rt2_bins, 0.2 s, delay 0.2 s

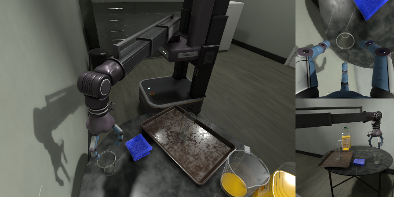R 637 741 572, 6 8 -99, -49 87 4, 83, tips 0 -50 147, 42 24 147, -43 24 147. Camera 589 1114 1042, -24 -76 -60, -96 30 1

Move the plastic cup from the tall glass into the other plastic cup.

0 121 120 136 148 114 127 8 128 120 128 135 133 128 121 132 128
